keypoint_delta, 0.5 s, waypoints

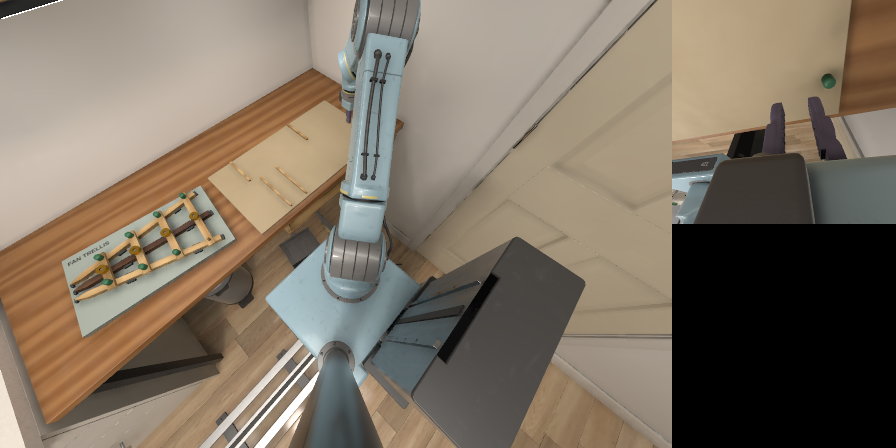R 52 583 722, 0 100 0, 72 0 70, 25. Base. Camera 1546, 0 90 44, 100 0 0

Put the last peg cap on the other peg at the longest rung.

R545523524500501501500500502 B500500500
